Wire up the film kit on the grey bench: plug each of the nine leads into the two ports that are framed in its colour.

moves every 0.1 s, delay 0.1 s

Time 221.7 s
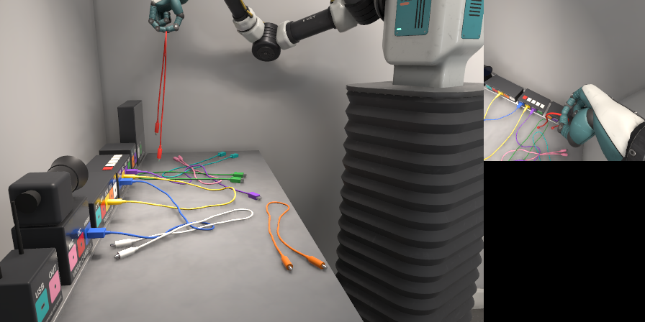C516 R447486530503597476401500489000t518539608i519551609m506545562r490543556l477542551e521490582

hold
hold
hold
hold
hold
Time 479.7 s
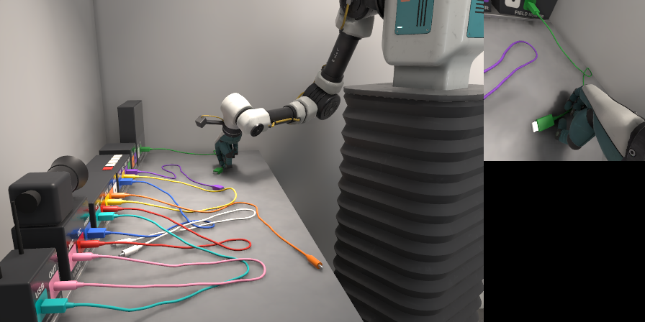C516 R486584543507600497464505593011t517528606i518565608m507544574r490540566l478539559e562535561

R498471495500496501500
R491470486499489502500
R484473477498480504500
R477478466497470506500
R472485458496463508500
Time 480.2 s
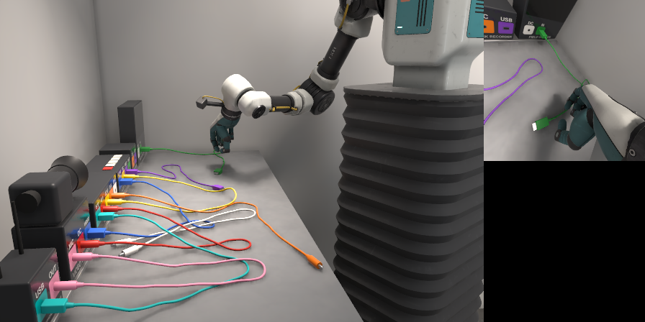C516 R481572536503600496444505583012t517528606i518566608m507544574r490540566l478539559e559533563

R469488455495460508500
R469490455494460507500
R474492459492460506500
R481493464490460505500
R493496474489461503500
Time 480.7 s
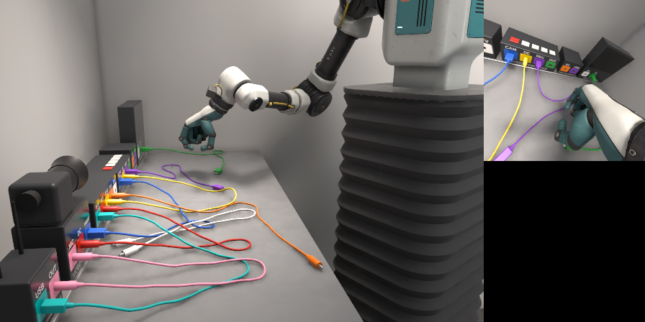C516 R465567513498599485403501524012t517528606i518566608m507544574r490540566l478539559e554530565

R504498482489463501500
R511500488489466499500
R512500490489469498500
R511502492491474497500
R509505494493477496500
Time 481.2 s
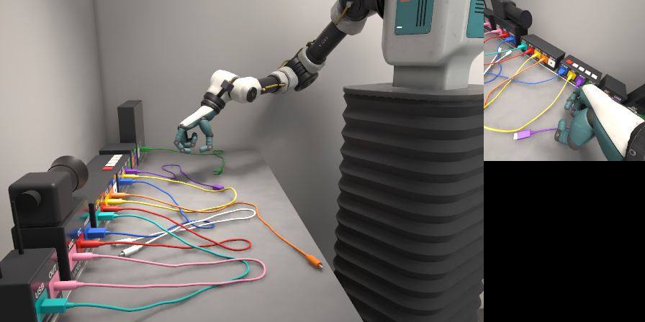C516 R469566504512594469408500461012t517528606i518566608m507544574r490540566l478539559e546510581

R508510495494480496500
R507515495495482497500
R507519495496483497500
R507519495496484497500
R506516496497487497500
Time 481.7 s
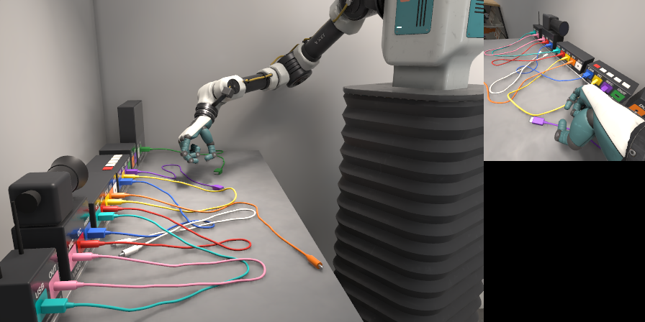C516 R473574502530590468426500432012t517528606i518566608m507544574r490540566l478539559e542515575

R505510497498491498500
R503504498
hold
hold
hold
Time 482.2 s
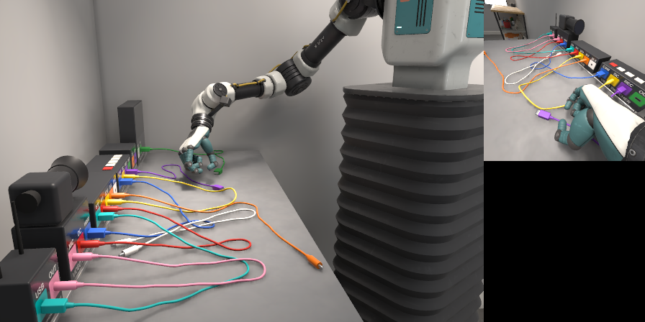C516 R475579501535588469434500425012t517528606i518566608m507544574r490540566l478539559e542518572

R504502496t500502499i500498499
R507507493t501507498i501494497m500500498r500500498l501500499
R511513491t500503499i500497499m500500499r501500500l501500500
R512516491t500507498i501493498m500500498r500500498l501500498
R509516493t499497502i499503502m500500501r500500501l500500501
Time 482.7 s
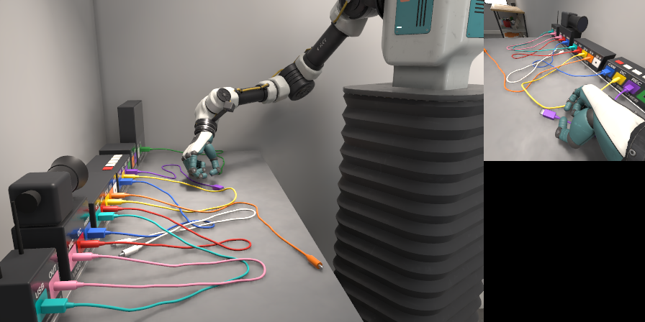C516 R479584498535588469434500425005t518533605i518561606m507544573r490540565l479539559e545523569

R504514497
R501509499t500496502
R500505499t500503500i500495500
Ri501495500
Rt500505500i501495500
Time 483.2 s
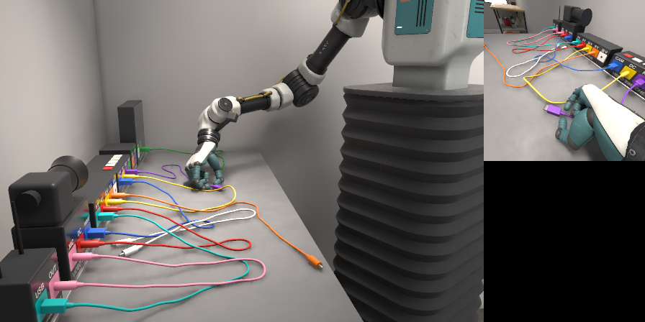C516 R479589497535588469434500425004t518533606i518560608m507544574r490540566l479539560e547526566

Ri501495500
Ri500495500
R501499499i500495500
Rt500502500i501495500
Rt500503500i501495499
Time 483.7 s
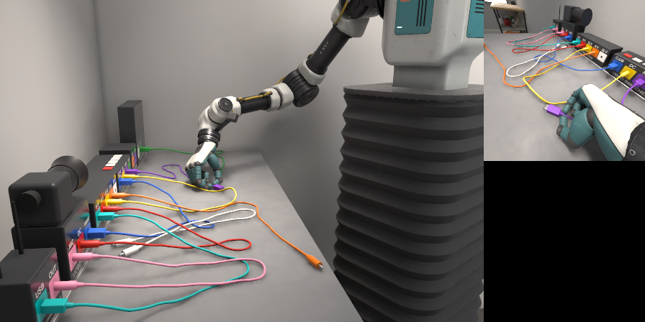C516 R480589497535588469434500425000t518536607i519554608m507544574r490540566l479539560e547526566

Rt500499500i500499500
Rt500505497i501494496m500500499r500500499l500500499
Rt501511494i502489493m500500497r500500497l501500497
Rt501513493i502488492
Rt501508496i502492495m500500497r500500497
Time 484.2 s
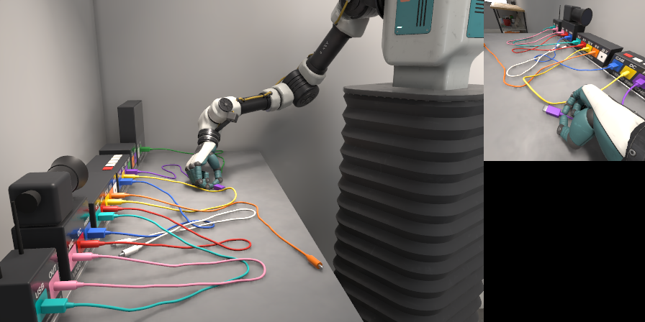C516 R480589497535588469434500425000t518537606i519552608m507544571r490540564l479539557e547526566

Rt501506497i501494496m500500497r500500497l501500497
Rm500500497
Rm500500497r500500497
Rm500500497r500500497l500500498
R501497499
